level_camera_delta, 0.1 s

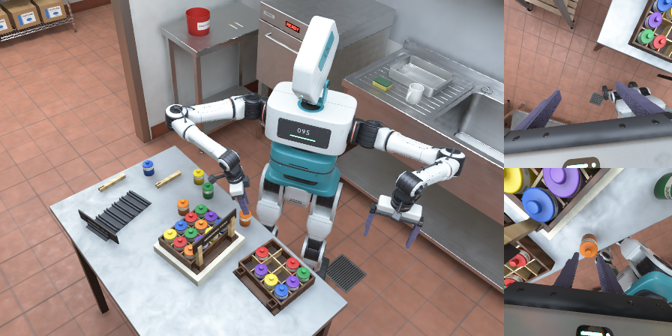R 25 1306 1142, 26 97 1, -2 0 100, 42. L 496 1157 890, 0 100 0, -94 0 34, 128. Base. Camera 1406, 3 69 72, 100 -4 0

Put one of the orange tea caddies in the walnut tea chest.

R500510500
